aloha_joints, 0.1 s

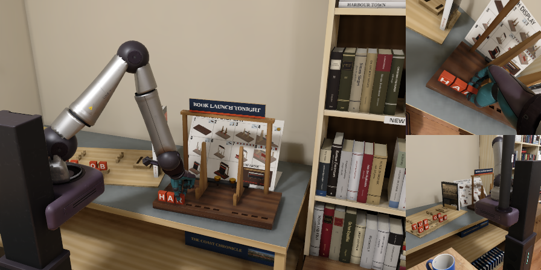R joints 44 46 -11 120 107 38 -152, 381 -252 63, 2 2 -100, 100 2 2, 13, tips 15 31 124, 24 59 126, 6 60 125, -10 43 56, -22 42 51. Torso joints 795. Base. Camera -788 -826 802, 86 35 -36, 38 -93 -1
[0.759, 0.802, -0.189, 2.092, 1.862, 0.672, -2.649, 0.14, 0.015, 0.031, 0.124, 0.024, 0.059, 0.126, 0.006, 0.060, 0.125, -0.010, 0.043, 0.056, -0.022, 0.042, 0.051, 0.795, 0.000, 0.000, 0.000]

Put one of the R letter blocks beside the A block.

[0.759, 0.766, -0.193, 2.101, 1.821, 0.664, -2.607, 0.25, 0.015, 0.025, 0.124, 0.024, 0.068, 0.126, 0.006, 0.067, 0.125, -0.011, 0.042, 0.056, -0.021, 0.041, 0.052, 0.795, 0.000, 0.000, 0.000]
